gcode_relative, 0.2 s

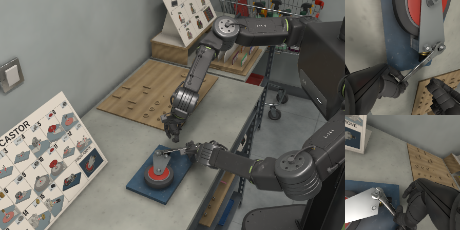R 584 -29 89, -3 27 -96, 32 -91 -27, 10, tips 14 23 91, 14 56 91, 6 36 62, -8 34 56, -18 33 50. L 521 -32 66, 13 -99 0, 0 0 100, 0, tips 13 -45 100, 20 -47 104, 3 -41 103, -8 -36 47, -18 -35 43. Base. Camera 709 924 938, -10 -79 -61, -99 13 0

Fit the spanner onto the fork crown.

T1 G91 G1 X0.0 Y0.0 Z0.0 A0.0 B0.0 C0.0 S11.0
T2 G91 G1 X-0.2 Y0.9 Z0.0 A0.0 B-0.1 C-0.6 S0.0
